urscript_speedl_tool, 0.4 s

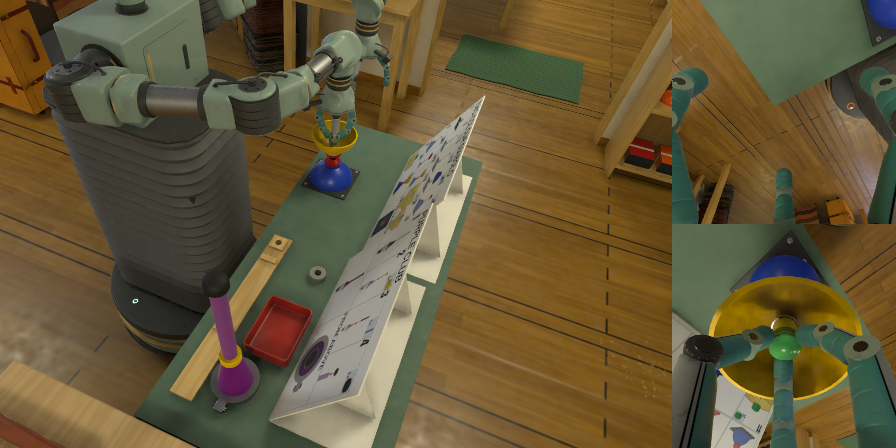R 47 761 1008, 0 100 0, 4 0 100, 22, tips 0 -18 146, 17 10 146, -17 9 146. L 118 725 1214, 0 100 0, -38 0 -92, 133, tips 0 75 147, 64 -37 147, -65 -37 146. Base. Camera 915, 5 74 67, 100 -7 0

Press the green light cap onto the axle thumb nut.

speedl(in_tool([0.001, 0.000, 0.024, 0.00, 0.00, 0.00]), a=5) # right
rq_move(243) # right
set_thumb([0.000, 0.000, 0.000]) # right
set_index([0.000, 0.000, 0.000]) # right
set_middle([0.000, 0.000, 0.000]) # right
speedl(in_tool([-0.001, 0.000, -0.001, 0.00, 0.00, 0.00]), a=5) # left
rq_move(16) # left
set_thumb([0.000, 0.000, 0.000]) # left
set_index([0.000, 0.000, 0.000]) # left
set_middle([0.000, 0.000, 0.000]) # left
set_base([0.000, 0.000, 0.000])
